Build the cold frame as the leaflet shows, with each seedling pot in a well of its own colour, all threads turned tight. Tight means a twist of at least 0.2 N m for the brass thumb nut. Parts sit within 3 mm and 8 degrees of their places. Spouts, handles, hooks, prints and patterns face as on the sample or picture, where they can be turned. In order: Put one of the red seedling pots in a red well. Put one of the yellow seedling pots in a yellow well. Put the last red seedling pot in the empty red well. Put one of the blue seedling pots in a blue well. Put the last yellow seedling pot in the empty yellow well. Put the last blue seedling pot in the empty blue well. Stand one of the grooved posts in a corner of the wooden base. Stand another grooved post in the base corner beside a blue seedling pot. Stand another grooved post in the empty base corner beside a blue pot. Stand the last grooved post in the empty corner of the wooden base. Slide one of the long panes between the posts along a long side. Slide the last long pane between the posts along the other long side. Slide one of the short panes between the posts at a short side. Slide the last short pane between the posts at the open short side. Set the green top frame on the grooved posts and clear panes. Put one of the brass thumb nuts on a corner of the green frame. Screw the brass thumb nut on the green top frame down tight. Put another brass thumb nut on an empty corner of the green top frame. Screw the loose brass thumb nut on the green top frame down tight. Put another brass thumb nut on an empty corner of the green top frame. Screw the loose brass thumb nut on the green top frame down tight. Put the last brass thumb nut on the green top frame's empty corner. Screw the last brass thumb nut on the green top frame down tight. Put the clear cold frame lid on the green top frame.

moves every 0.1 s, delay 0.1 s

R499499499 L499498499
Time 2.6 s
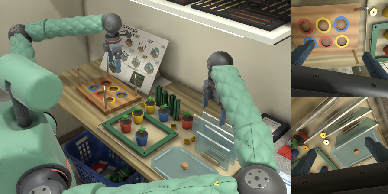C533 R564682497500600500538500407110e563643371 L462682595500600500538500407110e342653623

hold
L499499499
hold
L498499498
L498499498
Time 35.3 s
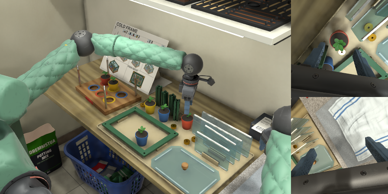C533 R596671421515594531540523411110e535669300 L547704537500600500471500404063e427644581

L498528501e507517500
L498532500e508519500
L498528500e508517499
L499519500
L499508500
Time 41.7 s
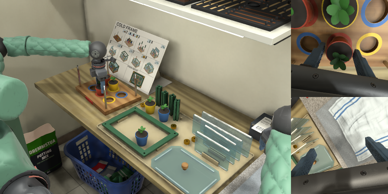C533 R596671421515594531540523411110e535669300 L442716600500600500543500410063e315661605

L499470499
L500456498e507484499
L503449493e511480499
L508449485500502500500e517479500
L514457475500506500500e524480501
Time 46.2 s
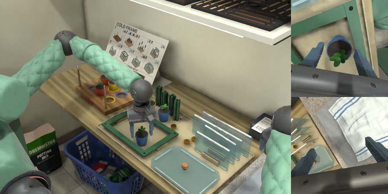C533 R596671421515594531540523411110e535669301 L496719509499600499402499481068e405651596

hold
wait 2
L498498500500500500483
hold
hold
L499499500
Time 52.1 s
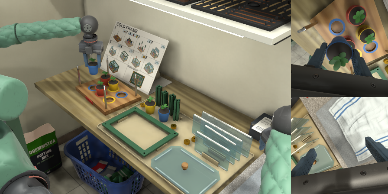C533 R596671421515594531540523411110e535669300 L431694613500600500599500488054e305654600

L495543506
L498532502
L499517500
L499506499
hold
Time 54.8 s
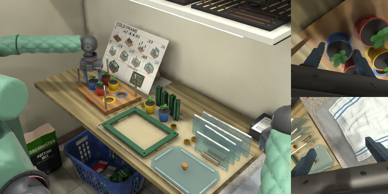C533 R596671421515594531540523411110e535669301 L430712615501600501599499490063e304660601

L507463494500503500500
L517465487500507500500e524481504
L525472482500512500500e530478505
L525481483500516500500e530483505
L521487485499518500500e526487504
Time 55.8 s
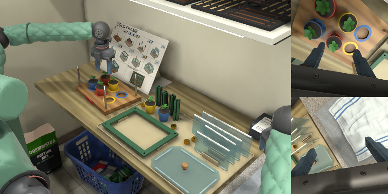C533 R596671421515594531540523411110e535669300 L449693603501600500582499443063e322648604

L516493488500519500500
L516494488500519500500e523493502
L516494488500519500500e523491501
L516493488500519500500
L516493488500519500500
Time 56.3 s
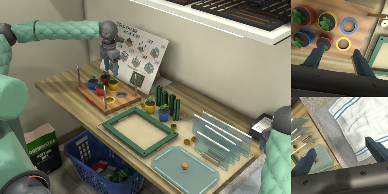C533 R596671421515594531540523411110e535669300 L460690596500600500554500416063e332644604

L516494488500518500500
L516494488500518500500
L516494488500519499500
L517494488500520499500e524495500
L516494489500519500500e524494499
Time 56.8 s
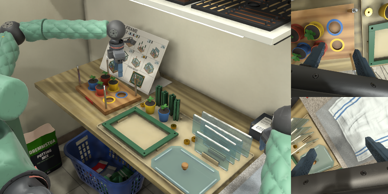C533 R596671421515594531540523411110e535669300 L468688590501600500526499403063e342642605

L516494488500519500500e525495499
L516494488500519500500
L516494488500518500500
L516495488500518500500
L516496488500519499500
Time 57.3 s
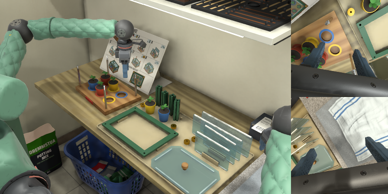C533 R596671421515594531540523411110e535669300 L479685583500600500488500401063e353640604

L516497488500519499500e525499498
L516496488500519500500e526497497
L517496488500519500500e526498497
L516498489500519500500
L516500489500519500500
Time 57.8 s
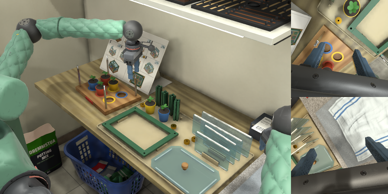C533 R596671421515594531540523411110e535669300 L487684578500600500458500409063e363639603

L516501488500519499500
L517502488500519499500
L518505487500519500500e528503496
L521511484500518500500e532504495
L523520483500516500500e533509496
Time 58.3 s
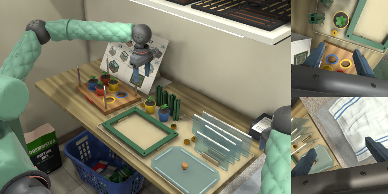C533 R596671421515594531540523411110e535669300 L498687571500600500429500429063e375640602

L521531485500510499500e530516498
L515536489500505499500e524517499
L506530495
L501518498
L499507500
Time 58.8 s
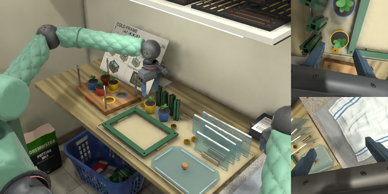C533 R596671422515594531540523411110e535669300 L505702566500600500423500437063e383646602

hold
hold
hold
L498508500500500500505
L498517499
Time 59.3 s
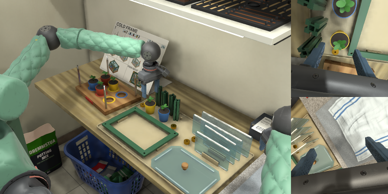C533 R596671421515594531540523411110e535669300 L505704566500600500423500437066e383647602

L498528499
L499532500e509515501
L498529500
L499519500
L498509500
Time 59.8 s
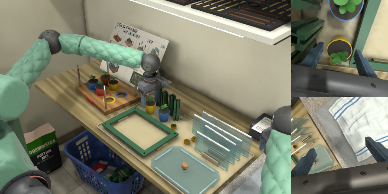C533 R596671421515594531540523411110e535669300 L505718566500600500423500437068e384654604

hold
hold
L499498500
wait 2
L499499500500500500483
hold
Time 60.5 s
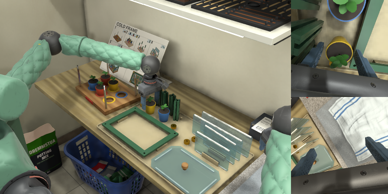C533 R596671421515594531540523411110e535669300 L505719566500600500423500437068e384654604

hold
hold
L498493501
L496484501
L491476503500496500497
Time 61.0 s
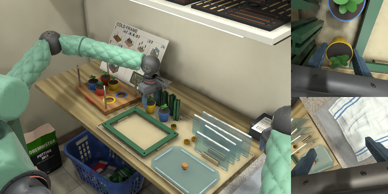C533 R596671421515594531540523411110e535669300 L505717566500600500423500437054e383653604

L484474506500490500500e490489500
L481479508500485500500
L482486506500482500500
L486492505500481500500
L488495505500481500500
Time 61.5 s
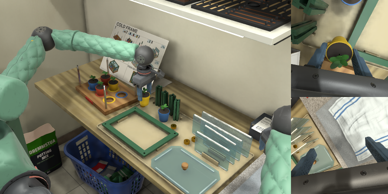C533 R596671421515594531540523411110e535669300 L497708569500600500442500418054e375649605

L489495504500481500500e496496500
L488495504500480500500e494495500
L488495504500481500500e495497500
L488497504500481500500e494500501
L489497504500480500500e497499500
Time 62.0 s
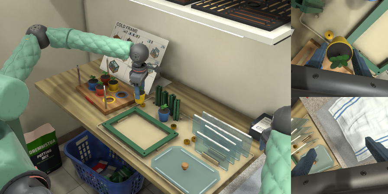C533 R596671421515594531540523411110e535669300 L491706571500600500478500403054e369646605

L488497504500480500500e496498500
L488497504500481500500
L488497504500481500500
L488498504500481500500
L488498505500480500500
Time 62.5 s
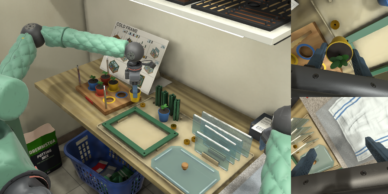C533 R596671421515594531540523411110e535669300 L486706573500600500513500401054e363645605

L488498505500480500500e495498500
L488498504500480500500e495498500
L489497503500481500500e495498500
L489498504500481500500e495499500
L488499505500481500500
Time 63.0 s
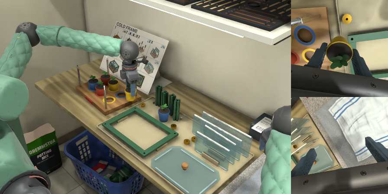C533 R596671421515594531540523411110e535669300 L481706575500600500544500410054e358644605

L488499505500480500500
L488498504500481500500
L488498504500481500500
L488499504500480500500e494499500
L489499504500480500500e494498500
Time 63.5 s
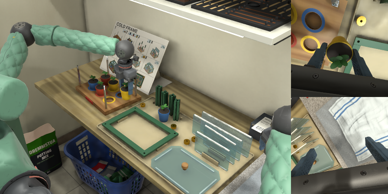C533 R596671421515594531540523411110e535669300 L475706577500600500573500432054e351644605

L489499504500481500500e495499500
L488499504500481500500e494500500
L488499504500481500500e494500500
L488499504500480500500e495500500
L488499504500480500500e495500500
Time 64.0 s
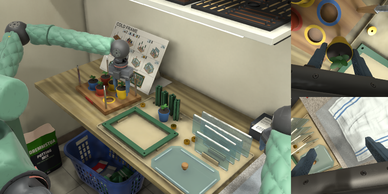C533 R596671421515594531540523411110e535669300 L470706579500600500592500461054e346643605

L488499505500481500500
L488499505500481500500
L488500504500480500500
L489500504500480500500
L489500504500481500500e494500500
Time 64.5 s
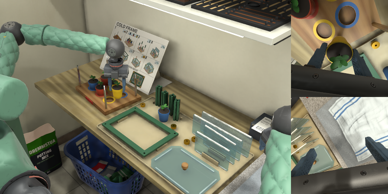C533 R596671421515594531540523411110e535669300 L464706581500600500600500496054e340643605

L488500504500481500500e495498499
L488500504500481500500
L486501505500481500500
L483503507500480500500
L482506507500484500500
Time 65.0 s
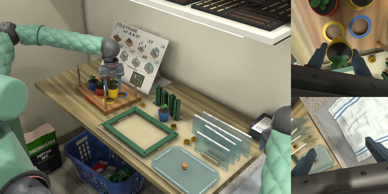C533 R596671421515594531540523411110e535669300 L458708584500600500595500531054e333644605

L484510506500490500500
L489509504
L495504501500499500500
L498500500
hold
